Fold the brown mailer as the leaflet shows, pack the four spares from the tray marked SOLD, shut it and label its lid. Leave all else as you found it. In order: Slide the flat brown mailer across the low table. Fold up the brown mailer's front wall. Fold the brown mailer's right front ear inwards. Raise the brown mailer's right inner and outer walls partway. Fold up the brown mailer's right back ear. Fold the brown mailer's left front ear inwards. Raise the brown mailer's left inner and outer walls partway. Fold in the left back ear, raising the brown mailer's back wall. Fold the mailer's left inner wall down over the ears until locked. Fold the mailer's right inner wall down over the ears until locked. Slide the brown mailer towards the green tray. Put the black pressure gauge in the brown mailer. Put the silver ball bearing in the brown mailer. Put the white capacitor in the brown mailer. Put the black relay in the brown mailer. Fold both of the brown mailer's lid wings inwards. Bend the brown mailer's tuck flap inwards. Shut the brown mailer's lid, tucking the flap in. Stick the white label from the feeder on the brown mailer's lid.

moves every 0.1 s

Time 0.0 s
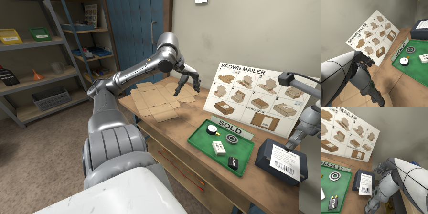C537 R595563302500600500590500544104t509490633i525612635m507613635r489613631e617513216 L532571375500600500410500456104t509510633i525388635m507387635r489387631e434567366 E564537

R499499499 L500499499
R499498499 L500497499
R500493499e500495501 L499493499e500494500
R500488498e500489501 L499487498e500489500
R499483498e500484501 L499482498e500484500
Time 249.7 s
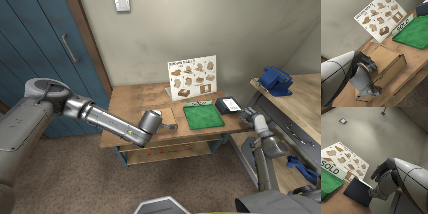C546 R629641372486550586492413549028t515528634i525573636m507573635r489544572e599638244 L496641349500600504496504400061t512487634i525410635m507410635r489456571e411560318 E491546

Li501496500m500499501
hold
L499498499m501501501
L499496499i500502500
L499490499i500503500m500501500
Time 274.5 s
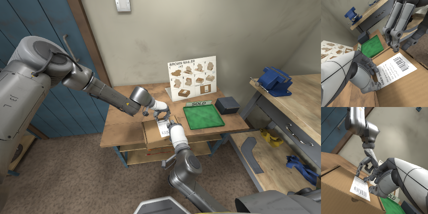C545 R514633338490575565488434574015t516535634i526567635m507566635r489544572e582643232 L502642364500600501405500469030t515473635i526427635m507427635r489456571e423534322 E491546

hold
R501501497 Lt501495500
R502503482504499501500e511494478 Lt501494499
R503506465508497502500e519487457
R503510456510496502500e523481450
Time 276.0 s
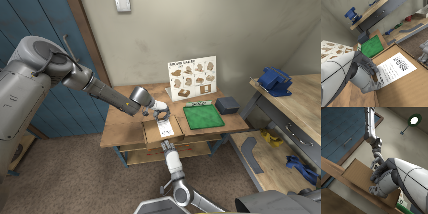C545 R506656326477550583487414549015t516535634i526566635m507566635r489544572e597638231 L502642364500600501405500468029t515472634i526427635m507427635r489456571e423534322 E491546

Lt502491499
hold
hold
R500498500 L501509499
R500496500i500501501 L500506499
R500494500 L500503499
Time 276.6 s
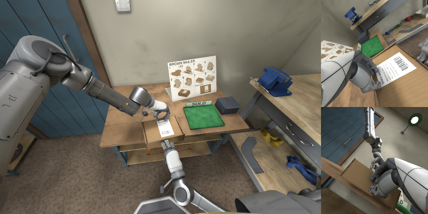C546 R506655326477551583486414549014t516535634i525565635m507566635r489544572e597638230 L501642364500600500405500469027t515471634i526427635m507427635r489456571e423533322 E491546

R500494500501500500500 L501501500
R499496503 L501500502
R498498507m500500501 L500500505500501498500
R496499511500501500500i500503501 L498500510500502499500t500500499
R494500515500502500500 L497500514501502499500t499504500
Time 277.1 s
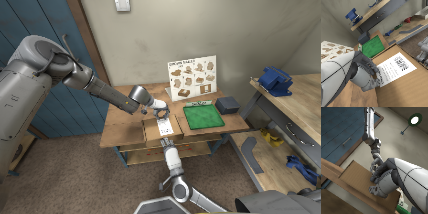C546 R505653329478550583487414548014t516535634i525565635m507565635r489544572e595639231 L501642367502600501404502471021t516464633i526427635m507428635r489456571e424533322 E491546

R492500520500503500500i501504501 L496500518501502499500t499506500
R491500521500503500500m500501500 L495500520500503500500t499506501
R492500521500503499500e480507510 L496500521500503500500t499505501
R493500521500503500500e480507510 L497500521500503500500t499504501
R493500519500502500500 L496500518t499504501
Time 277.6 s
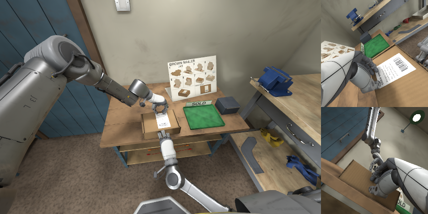C546 R501653341482550585490413549015t516535634i526566636m507566635r489544572e585642237 L499642378502600500403502476027t515470634i526427635m507428635r489456571e434533323 E491546

R493499516500502500500i500504501 L497500515501502500500
R495499511 L497500511e505511502
R497499507500501500500 L498500507e500510501
R498500503 L498500503500500500500e500508501
R499500501
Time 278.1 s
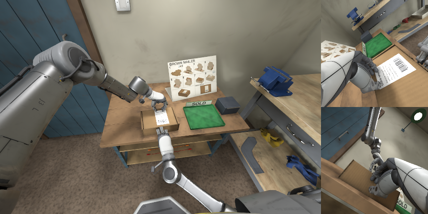C546 R499653345484550585490414549016t516535634i525567636m507566635r489544572e581644240 L498642383502600500403502477028t515472634i526427635m507428635r489456571e437536323 E491546

Ri501502500
L500500499
L501501498
L504502495500497500500
L507504491500495500500
L506503486t500499500
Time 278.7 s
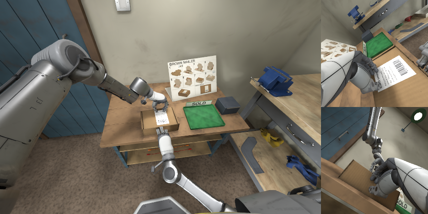C546 R499653345484550585490414549016t516535634i526567635m507566635r489544572e581644240 L500642381501600500404502473030t515474634i526427635m507428635r489456571e436535323 E491546

Ri500501501 L505503481500498499500
L504503480t500498500
L503503480500500499500
L503503480t500499500
L503503480
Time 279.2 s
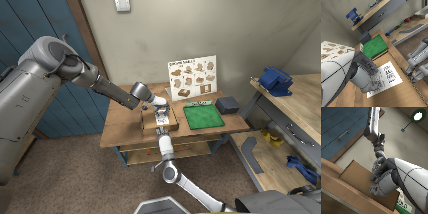C546 R499653345484550585490413549015t516535634i526567636m507566635r489544572e581644240 L502642372502600501404502472027t515471634i526427635m507428635r489456571e429534323 E491546

Ri500501500 L503503480
L503503480
L503503480
Ri501500500 L503503480
L504503480
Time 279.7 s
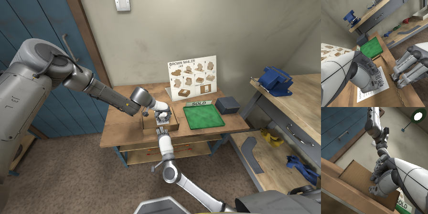C546 R499653345484550585490414549015t516535634i526566636m507566635r489544572e581644240 L504642362502600501404502472027t515470634i526427635m507428635r489456571e423535322 E491546

L503503481t500502501
L502503488
Ri500501500 Lt499503501
L500502497
Ri499501500
hold
Ri499500500 Lt499503500
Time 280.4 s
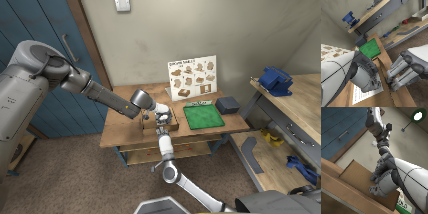C546 R499653345484550585490414549015t516535634i525566635m507566635r489544572e581644240 L504643359502600501404502472027t515470634i526427635m507428635r489456571e420536321 E491546

L500501498
R502498497t500498500i500502500m500502500 L500498498t499504500
R510489485498499499500t499495500i500507500m500506500 L500490499
R521480475496496498500t499492500i500509500m500509500 L498480498t499503500i500498500m500498500
R533473482494493498500t498490500i500510500m500510500 L488467492t499504500i500495500m500494500
R542469496492491497500t498489500i500510500m500511500 L477460488t499506500i500491500m500491500
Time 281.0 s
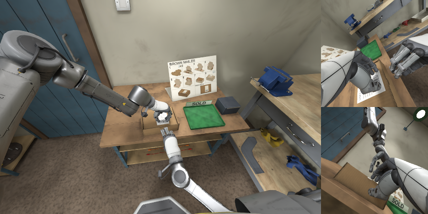C546 R508646338480556580485417554032t515527634i525575635m507575635r489544572e590640230 L502634357502600501404503472034t514475634i526425635m507425635r489456571e417528319 E491546

R544466503491490497500t498489500i500511500m500511500e541482495 L468461484501497498500t499508500i500490500m500490500
R543465505491490497500t498489500i500511500m500511500e558473516 L462467481501493497500t498510500i500489500m500489500
R542466505491490496500t498489500i500511500m500511500e573460534 L458476477502488495500t498511500i500489500m500489500
R544467505491490496500t498489500i500511500m500511500e578445539 L455481474503485493500t498511499i500489500m500489500
R544468504491490496500e575431536 L452483473504484492500t499508499i500492500m500492500
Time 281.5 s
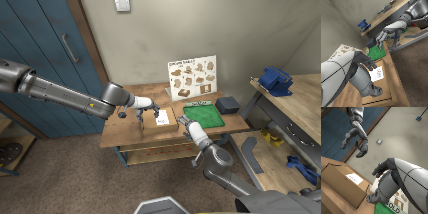C546 R532629340469571564468429563066t512510634i525593635m507592635r489544572e624621240 L482618346509599506410511457065t512490634i526408635m507408635r489456571e385526303 E491546

R540469504491492496500 L452484473504484491500
R524481502494496498500 L453485472504484491500
R508493500498499499500 L456486474504485493500t500501500
L472492483502491496500
hold
